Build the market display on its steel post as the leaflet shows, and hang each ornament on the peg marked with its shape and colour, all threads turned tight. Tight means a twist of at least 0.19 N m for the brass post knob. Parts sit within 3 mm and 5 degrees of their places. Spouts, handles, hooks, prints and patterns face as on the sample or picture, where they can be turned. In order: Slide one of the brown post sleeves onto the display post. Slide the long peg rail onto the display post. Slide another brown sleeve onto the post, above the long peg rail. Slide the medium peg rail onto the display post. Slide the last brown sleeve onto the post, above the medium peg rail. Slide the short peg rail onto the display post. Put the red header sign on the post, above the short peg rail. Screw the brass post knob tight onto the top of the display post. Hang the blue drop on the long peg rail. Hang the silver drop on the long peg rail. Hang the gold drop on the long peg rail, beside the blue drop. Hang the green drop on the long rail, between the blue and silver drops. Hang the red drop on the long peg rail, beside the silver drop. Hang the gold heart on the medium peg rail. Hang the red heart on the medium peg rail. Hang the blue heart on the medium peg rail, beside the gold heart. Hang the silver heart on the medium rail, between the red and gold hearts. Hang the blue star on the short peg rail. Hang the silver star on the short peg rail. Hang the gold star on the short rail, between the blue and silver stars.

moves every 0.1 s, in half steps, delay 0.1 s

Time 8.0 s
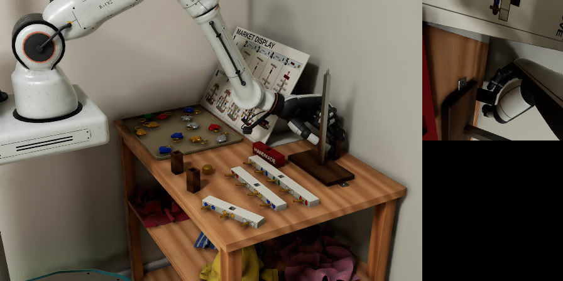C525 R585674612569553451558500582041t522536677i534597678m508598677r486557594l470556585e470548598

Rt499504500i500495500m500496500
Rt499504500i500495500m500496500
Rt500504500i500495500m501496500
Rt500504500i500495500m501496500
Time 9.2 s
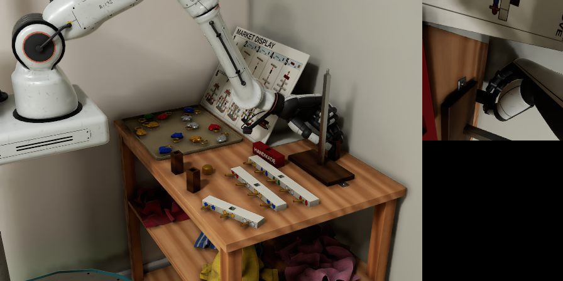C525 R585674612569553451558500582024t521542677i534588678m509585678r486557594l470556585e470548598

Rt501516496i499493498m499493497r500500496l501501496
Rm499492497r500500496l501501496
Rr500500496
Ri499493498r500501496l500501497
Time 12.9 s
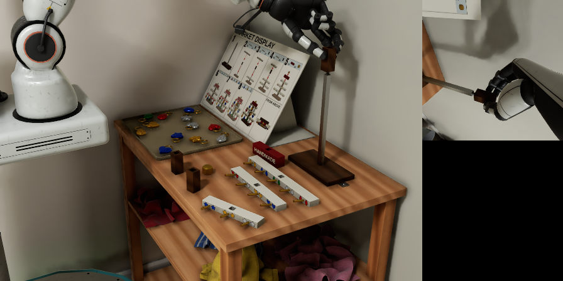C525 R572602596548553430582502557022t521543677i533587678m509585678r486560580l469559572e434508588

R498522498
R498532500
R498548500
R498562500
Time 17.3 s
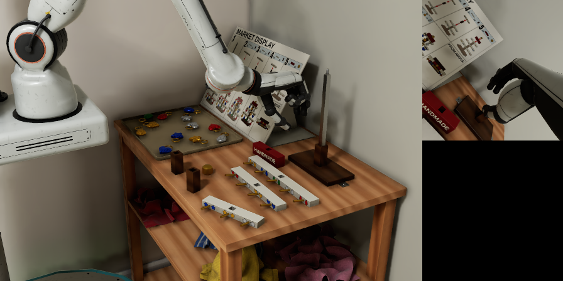C525 R551649599540590515566460563043t521534677i533598678m509599678r486557594l470555584e450517567

R487524417504510545500
R492540409496516542500
R494552411491520537500
R496556425487520531500
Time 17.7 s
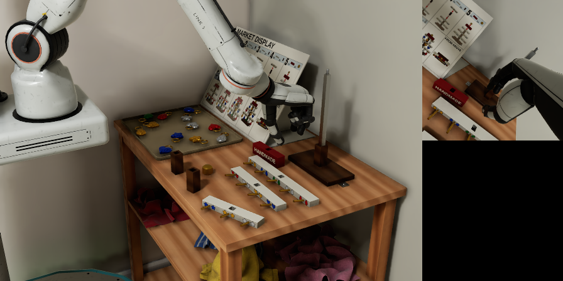C525 R547657581511598515581482556043t521534677i533598678m509599678r486557594l470555584e453520560

R499556444488518523500
R501548464491512513500
R500536482493506507500
R499518494496502504500
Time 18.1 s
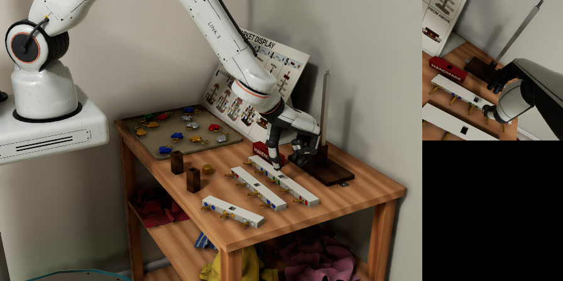C525 R546669570497600509588498547043t521534677i533598678m509599678r486557594l470555584e458526558

R498506500
hold
hold
hold
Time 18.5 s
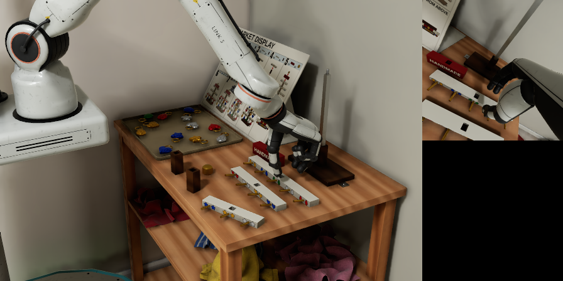C525 R546670569496600508588500547043t521534677i533598678m509599678r486557594l470555584e458526558

hold
hold
R498498502
hold
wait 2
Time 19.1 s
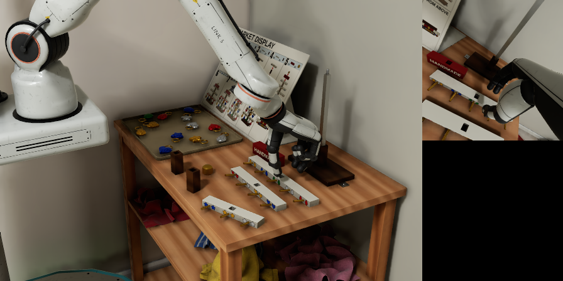C525 R546670570496600507588500547043t521534677i533598678m509599678r486557594l470555584e458526558

R496510500
R496522500
R496530500
R498528500
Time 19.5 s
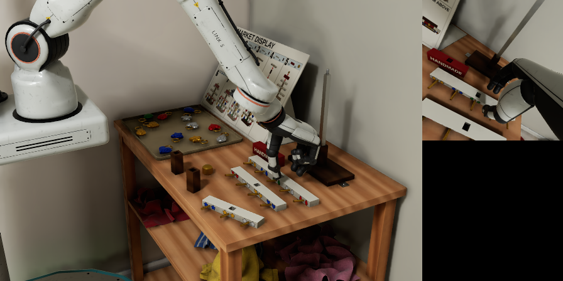C525 R546675570496600508588500547043t521534677i533598678m509599678r486557594l470555584e461529558

R498526500
R498522500
R498512500
hold
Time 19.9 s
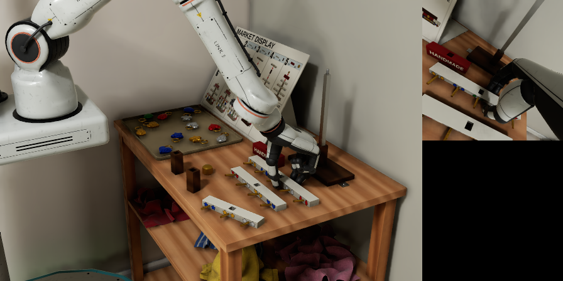C525 R546680570496600508588500547043t521534677i533598678m509599678r486557594l470555584e463532557

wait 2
Rt500506500i500495500m500494500
hold
Rm500494500
Rt500505500i500495500m500494499
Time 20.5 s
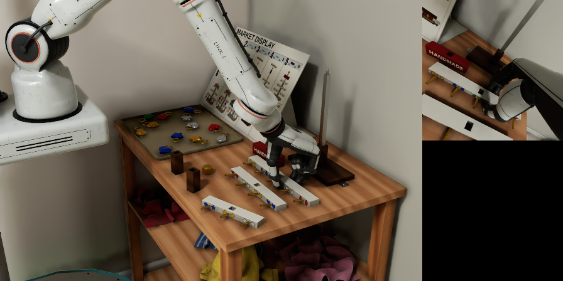C525 R546680569496600508588500547033t521539677i533594678m509594678r486557594l470555584e463532557

Rt500505500i500495500m500494499
Ri500495500m500494500
Rt500501500i500499500m500499500
Rt501510497i499496499m500496498r500500498l501500499
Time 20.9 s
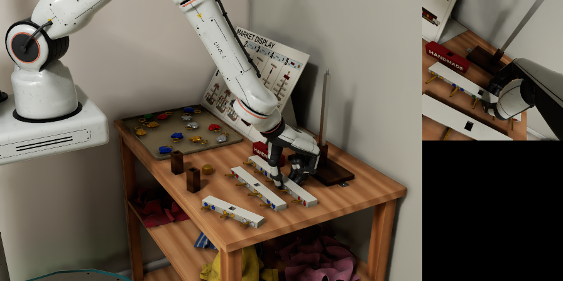C525 R546680570496600508588500547027t521541677i534590678m509590679r486557594l470555584e463532557

Rt502520494i499492497m499492496r500500496l501501496
Rt502526491i498489496m499488494r500500496
Ri499489496m499488495r500500496l501501496
Ri498487496m500487495r500500496l501501497
Rt502524493r500500496l500501497
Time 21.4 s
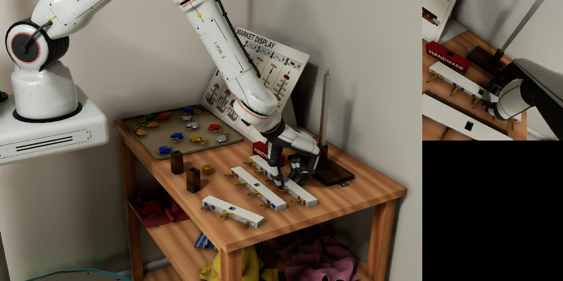C525 R546680570496600508588500547024t521544676i533590678m509589678r486557590l470556580e463532557

Rr500501496l500501497
Rr499501496l500501497
R498488500502500500500
R498472498t502525492i499488497r499501496l500501497
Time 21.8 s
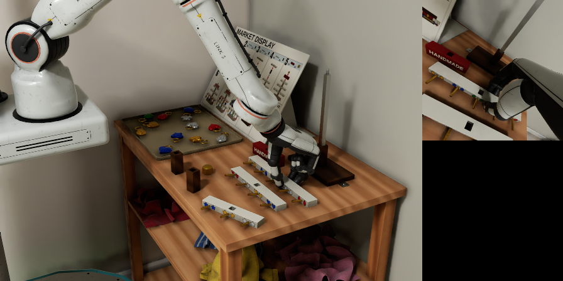C525 R546680570496600508588500547024t521544676i533589678m509589678r486558584l470558576e463532557

R503448490506496501500
R510424481514490499500
R518408473522486500500r500502498l500501498
R527394470526484502500
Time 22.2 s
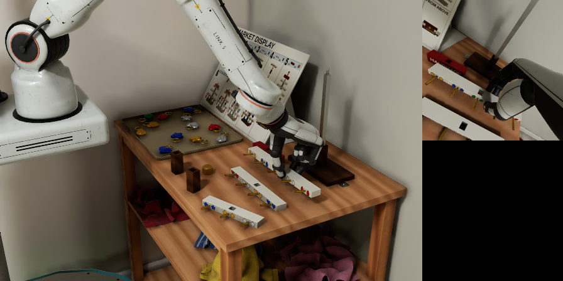C525 R547670568496599513586497550024t521544676i534589678m509589678r486559581l469559573e459528555

R530388474526484504500
R536382483522486502500
R540380499516490501500
R543382514510496503500
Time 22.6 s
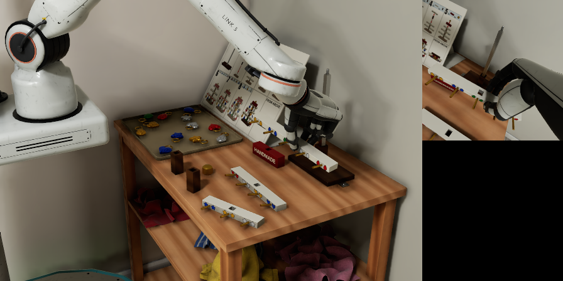C525 R556642563493595530580487559024t521544676i534589678m509589678r486560580l469560572e457527549

R544384530502500502500
R545386542494506499500
R541392556486510499500
R541400566480514498500
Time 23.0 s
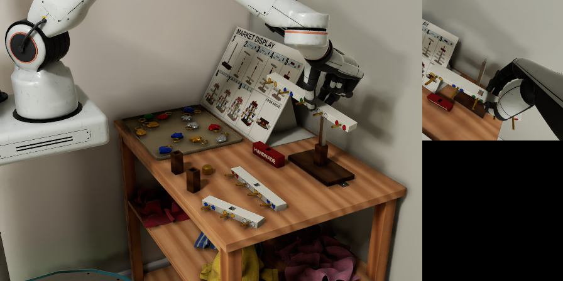C525 R565621569492595530581488558024t521544676i534589678m509589678r486560580l469560572e455524554

R538414572476518498500
R532434569476518498500
R523462554478514498500
R513492535484510497500
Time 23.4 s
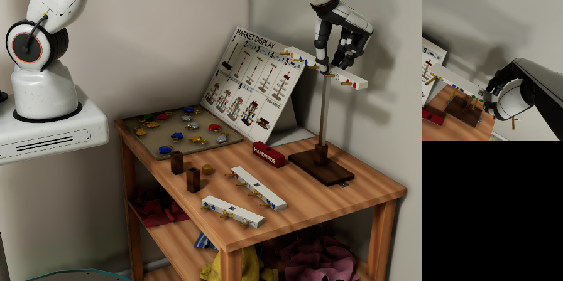C525 R573603583494599515587498549024t521544676i534589678m509589678r486560580l469560572e451518565

R506506519492506497500
R499504508
hold
hold
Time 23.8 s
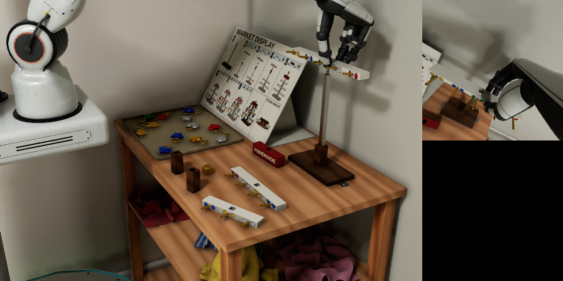C525 R576603587495600508589501545024t521544676i534589678m509589678r486560580l469560572e450517569

hold
R502504498502500500500
R504510498504498500500
R502516500504498500500
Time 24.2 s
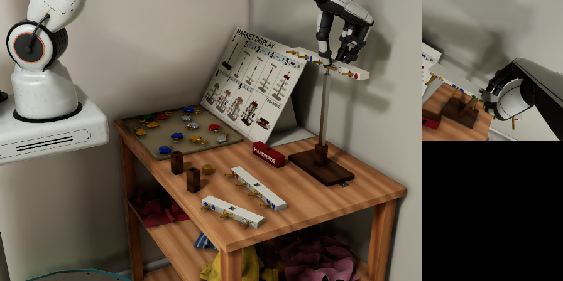C525 R576603587496600508589500545024t521544676i534589678m509589678r486560580l469560572e450517569

R498518500
R496520500
R498520500
R498524502
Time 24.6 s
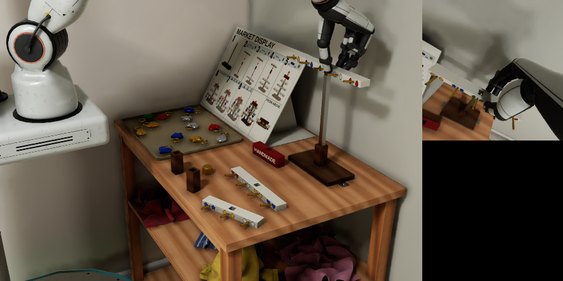C525 R576608587495599510589500546024t521544676i534589678m509589678r486560580l469560572e452519568

R498530502
R496546500
R496560500
R498570500t503524492i498488496r500501499
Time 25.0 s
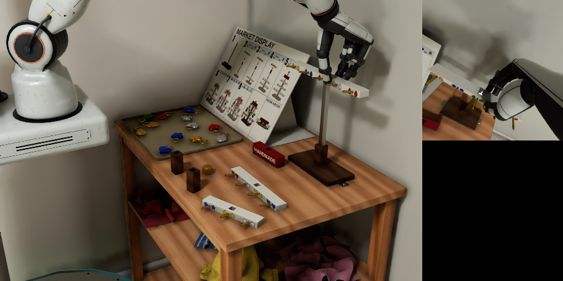C525 R576615587495599510589500546024t521544676i534589678m509589678r486560580l469560572e454520568

R498572500
R496574500
R496572500
R498574500
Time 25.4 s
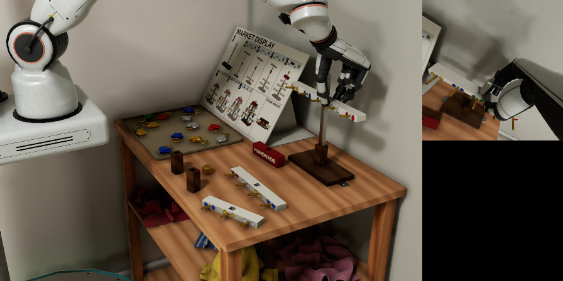C525 R576634587495599510589500546024t522544676i534589678m509589678r486561579l469560572e460526568

R498574500
R498572500
R498570500
R498560500
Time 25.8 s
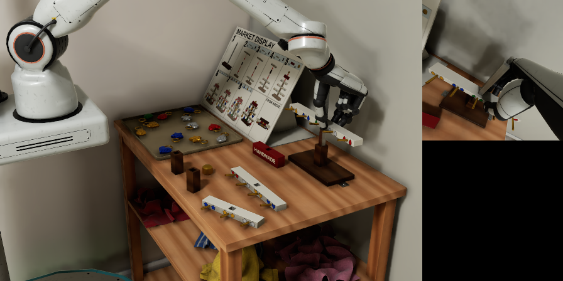C525 R576651587495599510589500546024t522544676i534589678m509589678r486561579l469560572e465534567

R498544500
R498528500
R498516500
R498506502
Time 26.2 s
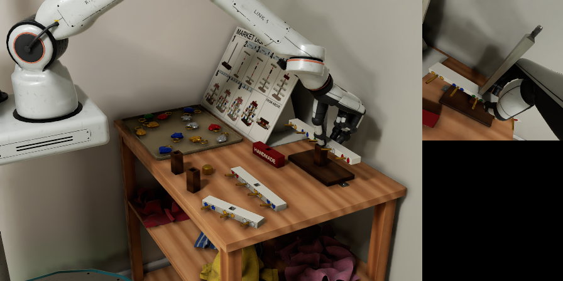C525 R576660587495599510589500546024t522544676i534589678m509589678r486561579l469560572e468537567

hold
hold
hold
Rt501512497i499494498m499494498
Rt500499500i500499500m500499500
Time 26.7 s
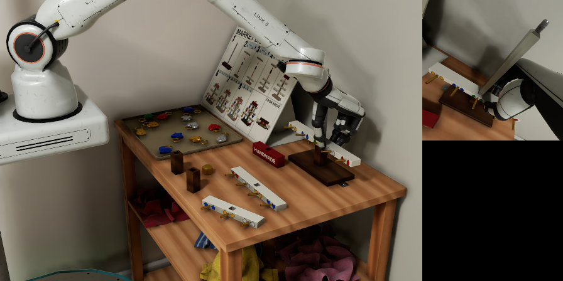C525 R577661587495599510589500546024t522544676i534589678m509589678r486561579l469560572e468538567

Ri500501500m500501500
Rt500499500i500502500m500502500
Rt500499500i500503500m500503500
Rt500498500i500503500m500503500
